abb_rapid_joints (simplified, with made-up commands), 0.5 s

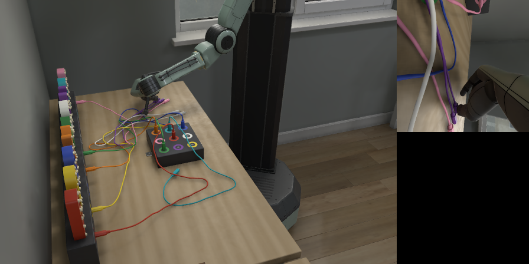R joints 45 21 52 -58 -95 50, 238 -436 21, -74 18 -64, -27 -96 4, 11, tips 13 34 148, 21 77 150, 8 52 90, -14 48 80. Torso joints 737. Base. Camera 1710 186 840, -82 -22 -53, -26 97 -1
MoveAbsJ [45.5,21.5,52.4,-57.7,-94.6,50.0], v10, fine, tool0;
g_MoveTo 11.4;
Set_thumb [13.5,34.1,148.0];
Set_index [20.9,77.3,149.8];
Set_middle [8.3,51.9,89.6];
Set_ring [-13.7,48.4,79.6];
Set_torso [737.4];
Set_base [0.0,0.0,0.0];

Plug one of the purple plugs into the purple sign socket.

MoveAbsJ [46.0,19.1,55.9,-57.1,-92.6,50.8], v30, fine, tool0;
g_MoveTo 0.0;
Set_thumb [40.9,40.8,147.6];
Set_index [20.8,77.1,149.8];
Set_middle [8.3,52.0,89.8];
Set_ring [-13.7,48.4,79.7];
Set_torso [736.4];
Set_base [0.1,0.0,0.0];
